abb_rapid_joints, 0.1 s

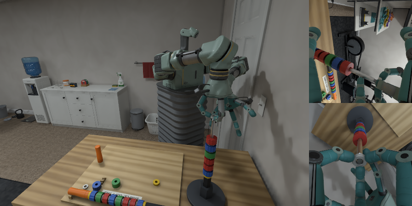R joints 108 32 -98 48 -124 127 1, 614 -324 405, -1 0 -100, -87 49 0, 21, tips 0 -20 131, 15 8 132, -16 8 132. L joints 100 -11 -105 68 62 -49 -66, 645 -246 371, 70 -50 -50, 64 16 75, 142, tips 0 82 147, 71 -41 147, -71 -41 147. Torso joints 507. Base. Camera 969 -763 671, -83 44 -35, 48 87 -4
T_ROB_R: MoveAbsJ [107.7,31.8,-98.1,47.6,-124.0,126.7,0.6], vmax, fine, tool0;
T_ROB_R: g_MoveTo 20.8;
T_ROB_R: Set_thumb [0.0,-20.4,131.5];
T_ROB_R: Set_index [15.1,8.2,131.8];
T_ROB_R: Set_middle [-15.5,8.3,132.1];
T_ROB_L: MoveAbsJ [99.6,-11.0,-104.8,67.6,61.6,-49.0,-65.6], vmax, fine, tool0;
T_ROB_L: g_MoveTo 142.1;
T_ROB_L: Set_thumb [0.0,82.0,146.6];
T_ROB_L: Set_index [71.1,-41.0,146.5];
T_ROB_L: Set_middle [-71.0,-41.1,146.6];
Set_torso [506.8];
Set_base [0.0,0.0,0.0];

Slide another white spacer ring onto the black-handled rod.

T_ROB_R: MoveAbsJ [105.4,33.1,-96.6,50.4,-124.0,124.4,3.5], vmax, fine, tool0;
T_ROB_R: g_MoveTo 17.5;
T_ROB_R: Set_index [13.6,7.7,131.3];
T_ROB_R: Set_middle [-14.0,7.3,131.6];
T_ROB_L: MoveAbsJ [99.7,-11.0,-104.8,67.7,61.6,-49.0,-65.6], vmax, fine, tool0;
T_ROB_L: Set_middle [-71.1,-41.1,146.5];
Set_base [0.0,-0.1,0.0];
